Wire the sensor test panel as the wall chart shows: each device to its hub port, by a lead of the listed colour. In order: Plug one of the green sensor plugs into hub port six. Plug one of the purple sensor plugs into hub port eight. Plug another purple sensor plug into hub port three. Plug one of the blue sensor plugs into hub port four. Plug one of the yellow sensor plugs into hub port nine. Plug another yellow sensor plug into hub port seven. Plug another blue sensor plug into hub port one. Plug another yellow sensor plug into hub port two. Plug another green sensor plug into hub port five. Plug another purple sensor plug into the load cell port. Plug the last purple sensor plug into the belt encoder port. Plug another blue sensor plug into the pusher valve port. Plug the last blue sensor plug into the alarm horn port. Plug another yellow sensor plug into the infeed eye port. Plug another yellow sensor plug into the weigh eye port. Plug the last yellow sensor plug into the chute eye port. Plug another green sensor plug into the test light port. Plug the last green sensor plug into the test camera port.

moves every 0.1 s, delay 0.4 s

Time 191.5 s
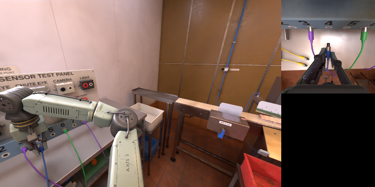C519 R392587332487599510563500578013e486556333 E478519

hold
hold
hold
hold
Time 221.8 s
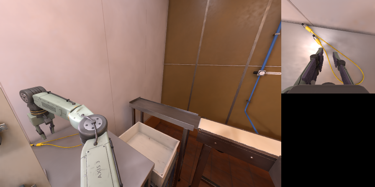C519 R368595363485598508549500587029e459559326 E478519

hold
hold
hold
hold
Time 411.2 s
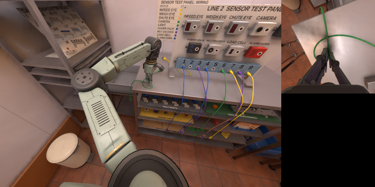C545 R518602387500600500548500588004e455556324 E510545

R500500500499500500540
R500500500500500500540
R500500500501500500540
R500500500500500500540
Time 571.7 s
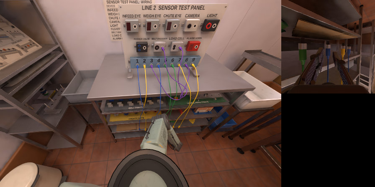C545 R534724358432527568429502429028e532628323 E510545

R499501502500500499500
R498503503499500499472e493502500
R498502503e493503500
hold
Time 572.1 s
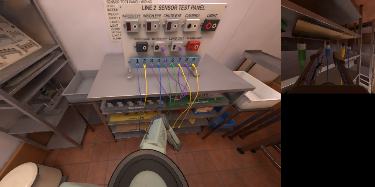C545 R534724358432527568429502429028e531628323 E510545

hold
hold
hold
hold
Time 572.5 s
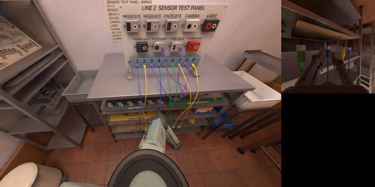C545 R533725359432529568429502429018e529629323 E510545

hold
hold
hold
R494502490500498497500
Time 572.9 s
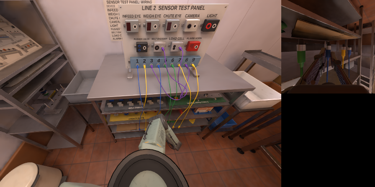C545 R533724359433528568429502429013e529629323 E510545

R487502479500496494500
R477495467499493489500
R470483461498490484500
R468467465498488481500e444466527
R470456472497487481500e440458525
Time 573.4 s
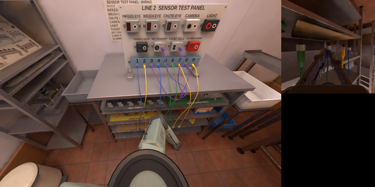C545 R532725356432530567431504428013e526629324 E510545

R473447479497486482500e437453520
R477444484497487483500
R480440489497487484500
R483440492497487485500
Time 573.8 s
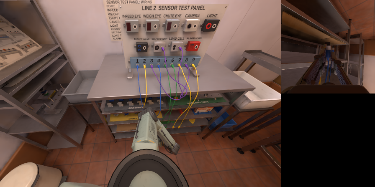C545 R520716341434548557443517420013e504616334 E510545

R485439494498487486500
R486438495498488486500e444450484
R488438496498488487500
R489437498497487487500
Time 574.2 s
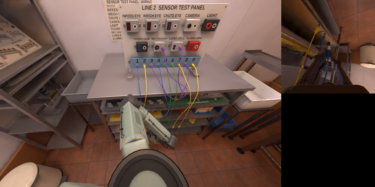C545 R511692335440567543463524410013e478596337 E510545

R491438498497486487500e461437471
R492438499498486488500e467438468
R494436499498486488500e468452462
R495438500497486488500e466468458
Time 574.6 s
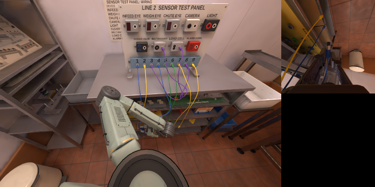C545 R507670333447578533482527406013e461581331 E510545

R496438501498486489500
R497435502498485489500
R498437502498485490500
R499436503498484489500e488482472
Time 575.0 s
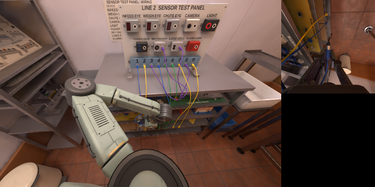C545 R503644332457588521505525403013e444559317 E510545

R500437504499483490500e493481477
R501437505499482490500e497482482
R503435506499481490500e500481486
R504435507499481489500e504479488
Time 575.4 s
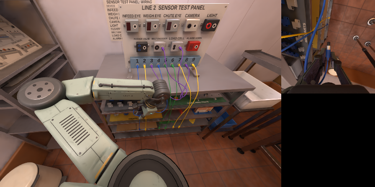C545 R502618332469594511529520406013e434550302 E510545

R506436509500480489500
R507436512500478489500e509482498
R509438517501475489500e512484505
R511440523502473489500e514485509
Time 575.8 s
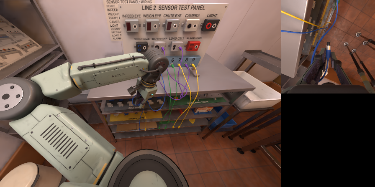C545 R502593334481598504553514417013e433543293 E510545

R511446531504472488500e515492516
R511456538505471488500e515493516
R510469548507471488500e514492512
R509480556508472488500e513492510
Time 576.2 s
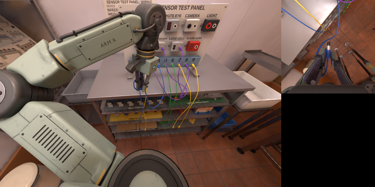C545 R505567338495600501578504437013e436535292 E510545

R505493561509476488500e509504516
R501502564508479489500e506517524
R499509562507483490500
R498511556506487492500
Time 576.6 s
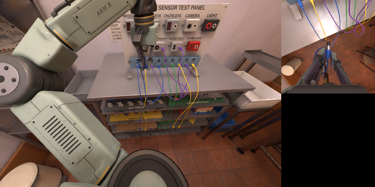C545 R509549353510599508596492473013e442531297 E510545

R498508541505492495500
R498504528504496497500
R499502516
R499501509
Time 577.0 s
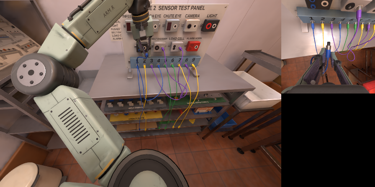C545 R510549378520596521598479501013e446535306 E510545

R500500504500499500500
hold
hold
hold
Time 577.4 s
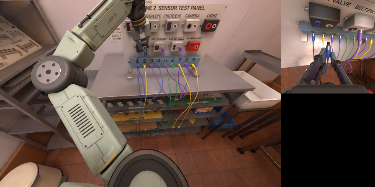C545 R509551391523593528596474507013e448539311 E510545

hold
R500500505
R500500511
R500501519499499500500e514497510
R500500524499499500500e518496513
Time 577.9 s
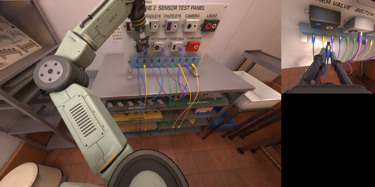C545 R509551392523593528596474508013e449539311 E510545

R500499521e516497512
R500499515e510499508
R499500509
R500500506
